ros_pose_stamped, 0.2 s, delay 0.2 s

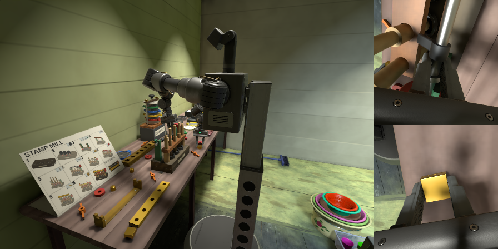R 267 -247 28, -3 20 -98, 99 15 0, 33. L 423 -90 170, -26 -1 -96, 96 2 -26, 13. Base. Camera -98 996 591, 34 -89 -29, -93 -36 1
right_pose: {position: {x: 0.2666, y: -0.2471, z: 0.0280}, orientation: {x: -0.650, y: -0.753, z: -0.068, w: 0.078}}
right_gripper: {position: 0.0332}
left_pose: {position: {x: 0.4234, y: -0.0901, z: 0.1702}, orientation: {x: -0.695, y: -0.707, z: 0.096, w: 0.092}}
left_gripper: {position: 0.0134}
base: {forward: 0.0000, left: 0.0000, turn_left: 0.000}

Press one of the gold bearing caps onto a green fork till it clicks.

right_pose: {position: {x: 0.2664, y: -0.2472, z: 0.0282}, orientation: {x: -0.650, y: -0.753, z: -0.068, w: 0.078}}
right_gripper: {position: 0.0214}
left_pose: {position: {x: 0.4235, y: -0.0903, z: 0.1700}, orientation: {x: -0.695, y: -0.707, z: 0.096, w: 0.093}}
left_gripper: {position: 0.0264}
